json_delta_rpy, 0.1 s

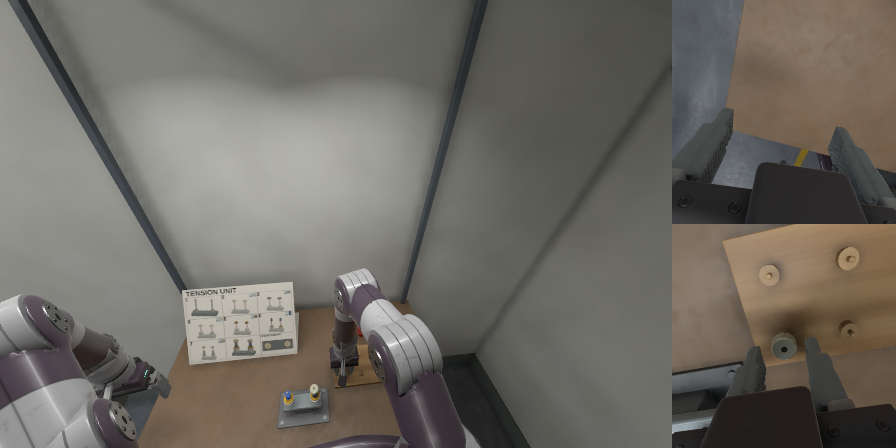R 394 -132 59, 0 0 -100, -13 -99 0, 40. L 380 429 237, 0 0 -100, 0 -100 0, 94. Base. Camera 29 -18 959, 81 -19 -56, -23 -97 0

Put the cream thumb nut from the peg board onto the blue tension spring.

{"right": {"position": {"x": 0.1, "y": 0.1, "z": -5.7}}}
